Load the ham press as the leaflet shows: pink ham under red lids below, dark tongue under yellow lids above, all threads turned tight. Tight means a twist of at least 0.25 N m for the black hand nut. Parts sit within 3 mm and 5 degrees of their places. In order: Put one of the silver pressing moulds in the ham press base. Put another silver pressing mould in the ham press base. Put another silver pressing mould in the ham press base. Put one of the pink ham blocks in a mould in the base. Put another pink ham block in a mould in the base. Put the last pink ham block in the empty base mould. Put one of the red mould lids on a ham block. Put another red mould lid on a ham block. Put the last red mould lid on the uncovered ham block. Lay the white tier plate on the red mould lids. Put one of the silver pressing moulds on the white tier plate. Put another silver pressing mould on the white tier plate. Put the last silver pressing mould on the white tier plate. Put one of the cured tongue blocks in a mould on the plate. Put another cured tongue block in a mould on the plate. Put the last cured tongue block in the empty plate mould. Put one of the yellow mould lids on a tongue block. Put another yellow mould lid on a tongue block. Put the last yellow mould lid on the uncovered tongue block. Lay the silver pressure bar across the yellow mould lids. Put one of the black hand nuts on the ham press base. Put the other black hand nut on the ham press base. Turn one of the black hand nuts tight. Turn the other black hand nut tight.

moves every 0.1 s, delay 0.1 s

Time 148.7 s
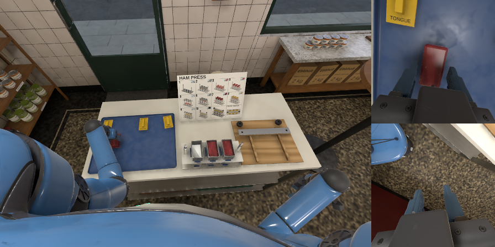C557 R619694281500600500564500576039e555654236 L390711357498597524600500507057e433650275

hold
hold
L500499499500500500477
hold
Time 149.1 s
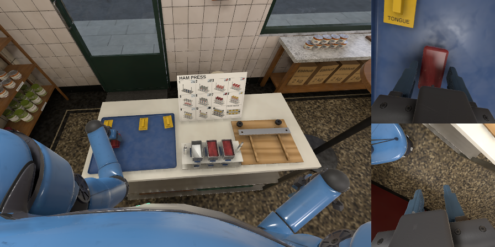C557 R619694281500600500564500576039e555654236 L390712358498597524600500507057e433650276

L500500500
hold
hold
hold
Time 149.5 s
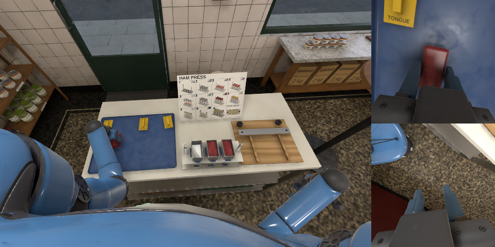C557 R619694281500600500564500576039e555654236 L390712358498597524600500507046e433650275

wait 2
L501489500
L504478500
L515471500
L528469499
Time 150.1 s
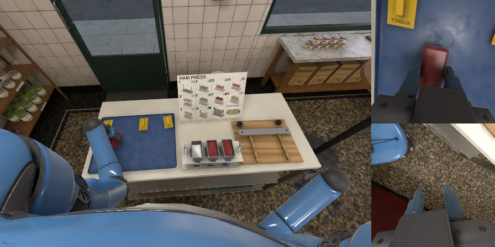C557 R619694281500600500564500576039e555654236 L392706358498597524600500507045e433650275

L539471498499500499500
L546475499
L549479499
L549482499
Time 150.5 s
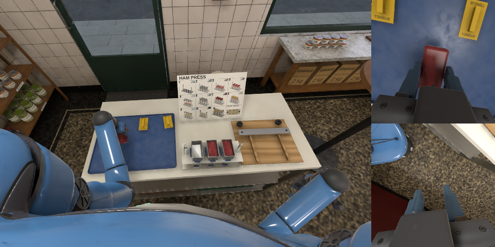C557 R619694281500600500564500576039e555654236 L410694358498597523600500508045e438652271

L550485498499501499500
L551486499
L552486499
L551486499500500500500
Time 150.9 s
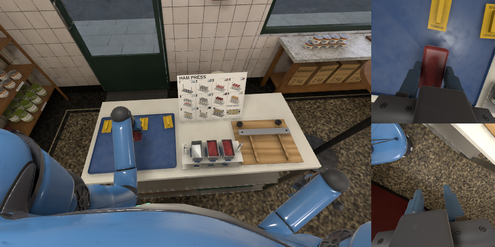C557 R619694281500600500564500576039e555654236 L432687357499597522600500507045e443653268

L551487499501501500500
L552488499502501500500
L552489499502500499500
L552488499503500499500
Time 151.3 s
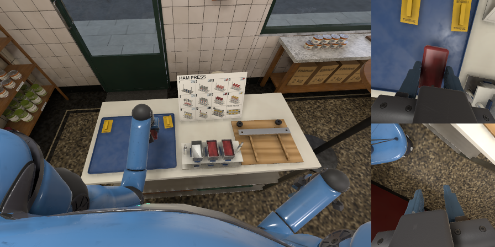C557 R619694281500600500564500576039e555654236 L455682356498597524600501506045e447653267

L552488499504501498500
L552489498504501498500
L553489496504501498500
L552489495503501497500
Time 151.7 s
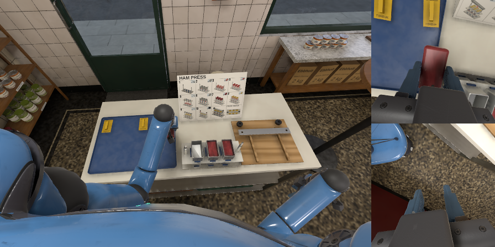C557 R619694281500600500564500576039e555654236 L476677356500596529600499506045e451652269

L551490492502500497500
L550491487501500498500
L545494480499501499500
L538498473497501500500
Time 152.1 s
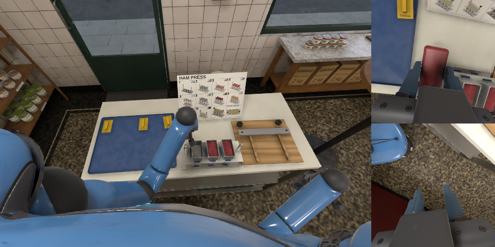C557 R619694281500600500564500576039e555654236 L501673350503595532600495505045e457651272

L526503466495501502500
L515507464494501503500
L507507471496500502500
L503506480498500501500
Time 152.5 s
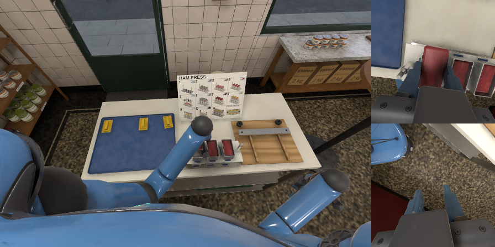C557 R618694281500600500564500576039e555654236 L511675336500597526600499504045e460651270

L501505488
L500502494
L500500498
hold
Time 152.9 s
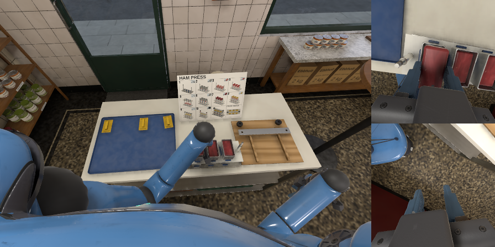C557 R619694281500600500564500576039e555654236 L512676332499597524600500504045e459652267

hold
L498504500
L497509500
L497512499
L499514499
